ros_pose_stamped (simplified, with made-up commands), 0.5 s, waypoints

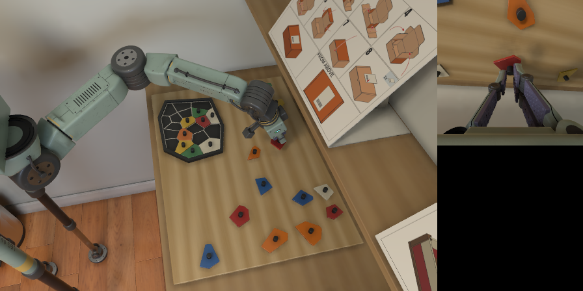R 916 -46 85, 44 9 -89, -9 99 6, 12. Base. Camera 542 -578 859, 19 58 -80, 95 -31 0
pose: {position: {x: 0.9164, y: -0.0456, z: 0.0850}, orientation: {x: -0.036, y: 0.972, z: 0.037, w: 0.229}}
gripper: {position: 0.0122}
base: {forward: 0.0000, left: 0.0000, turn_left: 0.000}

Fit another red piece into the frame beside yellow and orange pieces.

pose: {position: {x: 0.8101, y: -0.0017, z: 0.0964}, orientation: {x: 0.324, y: 0.939, z: -0.009, w: 0.114}}
gripper: {position: 0.0083}
base: {forward: 0.0000, left: 0.0001, turn_left: 0.000}
